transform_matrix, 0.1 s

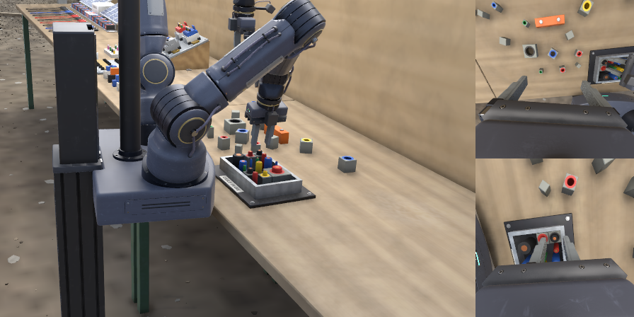R 362 115 943, -3 23 -97, 99 13 0, 33. L 362 358 1146, 0 0 -100, -2 -100 0, 110. Base. Camera -195 -1515 1534, 27 90 -35, 96 -27 5
right matrix: -0.126 0.992 -0.032 0.362 0.965 0.130 0.230 0.115 0.232 -0.002 -0.973 0.943; gripper: 0.033
left matrix: 1.000 -0.021 -0.004 0.362 -0.021 -1.000 -0.002 0.358 -0.004 0.002 -1.000 1.146; gripper: 0.110
base: 0.000 0.000 0.000

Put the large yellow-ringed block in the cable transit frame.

right matrix: -0.010 1.000 -0.020 0.361 0.974 0.015 0.224 0.112 0.225 -0.017 -0.974 0.974
left matrix: 0.998 -0.061 -0.005 0.386 -0.061 -0.998 -0.003 0.345 -0.005 0.003 -1.000 1.112; gripper: 0.070
